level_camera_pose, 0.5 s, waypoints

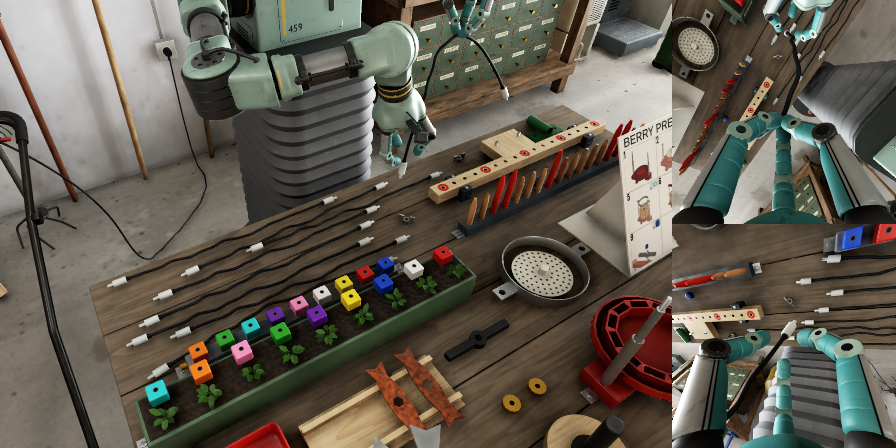R 132 570 793, 20 96 20, -97 16 17, 36, tips 0 -26 146, 23 13 147, -23 13 147. L 233 382 923, -18 98 -10, -98 -19 -9, 0, tips 0 4 147, 8 -5 147, -6 -4 148. Base. Camera 802, 0 70 72, 100 0 0
R533642448520596520403516517036t500500500i500500500m500500500 L558596481482598490402481491000t500500500i500500500m500500500 B500500500

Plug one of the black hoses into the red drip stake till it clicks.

R535652450519596520403516518036 L558595481482598490402481491040t500473480i466520469m532519469
